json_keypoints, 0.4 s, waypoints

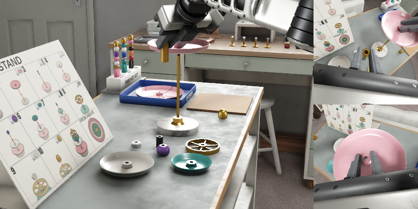R 555 -106 255, 64 42 -64, 55 -83 0, 23. L 557 91 286, 50 -58 -64, -76 -66 0, 17. Base. Camera 352 1195 484, 19 -94 -30, -98 -20 0
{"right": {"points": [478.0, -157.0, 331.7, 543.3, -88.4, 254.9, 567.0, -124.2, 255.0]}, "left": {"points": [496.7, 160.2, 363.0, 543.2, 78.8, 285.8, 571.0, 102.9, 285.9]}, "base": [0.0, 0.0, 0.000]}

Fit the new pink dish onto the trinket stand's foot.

{"right": {"points": [476.0, -157.4, 323.6, 544.3, -93.3, 246.9, 562.1, -120.1, 247.0]}, "left": {"points": [496.3, 160.1, 362.2, 546.7, 81.9, 285.1, 567.8, 100.6, 285.1]}, "base": [-0.2, 0.0, 0.000]}
